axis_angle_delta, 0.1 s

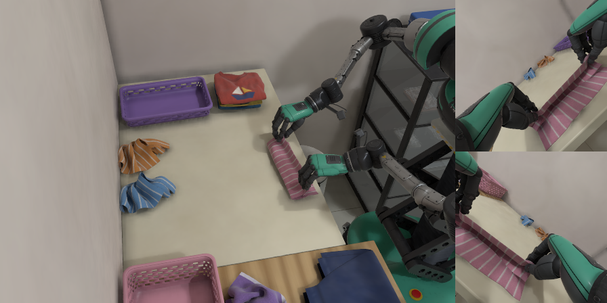R 542 -221 813, 44 8 -89, 88 18 45, 0, tips 13 39 125, 19 52 126, 4 52 126, -13 47 121, -28 49 110. L 527 -28 814, 44 -11 -89, -87 21 -46, 0, tips 15 -39 125, 21 -51 126, 4 -49 126, -13 -47 122, -27 -49 109. Base. Camera 926 780 1772, -15 -70 -69, -98 20 0

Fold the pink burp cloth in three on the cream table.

right position: -0.8 0.0 -0.9; rotation: 0.16 -0.99 0.00 4.3; thumb: 0.4 2.8 -1.2; index: 0.0 -1.5 -0.6; middle: 0.1 -0.8 -0.4; ring: 0.0 0.0 0.0; little: 0.0 0.1 0.0
left position: -0.8 0.0 -0.9; rotation: -0.20 -0.98 0.00 4.0; gripper: 0.0; thumb: 0.3 -2.6 -1.2; index: -0.1 1.4 -0.6; middle: 0.1 0.8 -0.4; ring: 0.0 -0.1 0.0; little: 0.0 0.0 0.0
